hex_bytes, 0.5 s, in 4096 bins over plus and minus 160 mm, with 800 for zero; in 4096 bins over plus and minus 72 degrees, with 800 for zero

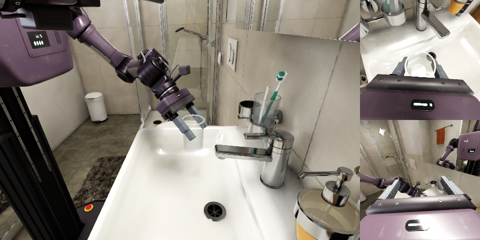R -79 -38 295, 52 7 85, 85 6 -52, 110. L 37 270 471, 59 71 -38, -55 1 -84, 63. Camera 448, -2 45 89, 100 4 0

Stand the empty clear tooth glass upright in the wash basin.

8008008008008008000004D88BBB247B880C844792
